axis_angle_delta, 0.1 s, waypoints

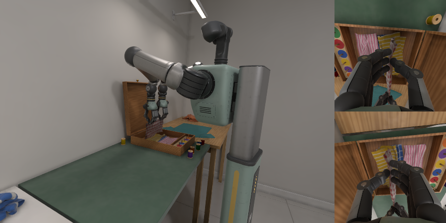R 559 -138 173, 0 1 -100, -98 -22 0, 0, tips 0 -9 144, 23 7 146, 0 8 145, -23 7 146. L 518 23 172, -1 0 -100, 97 22 -1, 0, tips 0 8 144, 23 -6 146, 0 -9 146, -23 -7 146. Base. Camera -283 826 437, 62 -77 -16, -77 -64 5

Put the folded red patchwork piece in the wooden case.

right position: -1.1 -0.3 -1.5; rotation: 0.41 -0.91 -0.07 0.1; thumb: 0.0 0.3 -0.1; index: 0.0 0.0 0.0; middle: 0.0 -0.6 -0.3; ring: 0.0 0.0 0.0
left position: -0.7 0.1 -1.5; rotation: 0.30 -0.20 -0.93 0.9; thumb: 0.0 -0.2 -0.1; index: 0.0 0.0 -0.1; middle: 0.0 0.6 -0.3; ring: 0.0 0.0 0.0
base: 0.0 0.0 0.0
